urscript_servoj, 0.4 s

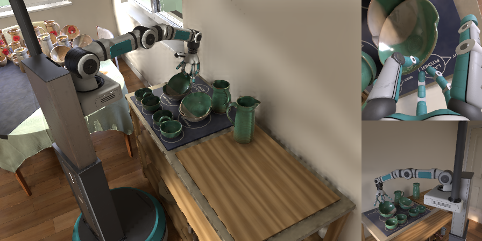R joints -5 84 29 4 76 16, 759 77 961, -17 5 -98, 96 -22 -18, 25, tips 0 -23 145, 104 -34 136, 11 15 146, -12 15 146, -106 -34 136. Torso joints 871. Base. Camera -390 -1170 1900, 51 61 -61, 73 -68 -6
servoj([-0.0861, 1.4728, 0.5038, 0.0640, 1.3312, 0.2875])
rq_move(215)
set_thumb([0.000, -0.023, 0.145])
set_index([0.104, -0.034, 0.136])
set_middle([0.011, 0.015, 0.146])
set_ring([-0.012, 0.015, 0.146])
set_little([-0.106, -0.034, 0.136])
set_torso([0.871])
set_base([0.000, 0.000, 0.0000])

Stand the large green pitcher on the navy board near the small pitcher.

servoj([-0.0839, 1.4567, 0.5332, 0.0638, 1.3185, 0.2845])
rq_move(216)
set_thumb([0.000, -0.021, 0.146])
set_index([0.112, -0.037, 0.130])
set_middle([0.012, 0.016, 0.146])
set_ring([-0.012, 0.016, 0.146])
set_little([-0.112, -0.036, 0.130])
